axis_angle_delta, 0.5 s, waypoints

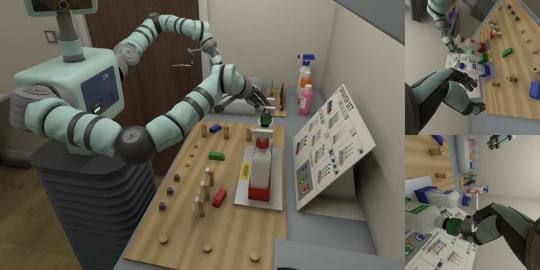R 625 49 271, 70 3 -72, 0 100 4, 11, tips 12 26 105, 21 50 106, 6 50 105. L 428 339 272, 28 20 -94, -58 82 0, 36, tips 12 -15 104, 20 -63 105, 6 -63 105. Base. Camera 635 -724 647, -24 82 -52, 97 24 -5

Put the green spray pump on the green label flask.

right position: 0.0 -0.1 -1.1; rotation: 0.86 0.52 0.01 0.3; gripper: 0.0; thumb: 0.2 1.1 -0.3; index: -0.1 -0.6 -0.2; middle: 0.0 -0.5 -0.2
left position: 0.0 0.0 0.0; gripper: 3.7; thumb: 0.0 0.0 0.0; index: 0.0 0.1 0.0
base: 0.0 -0.1 0.0
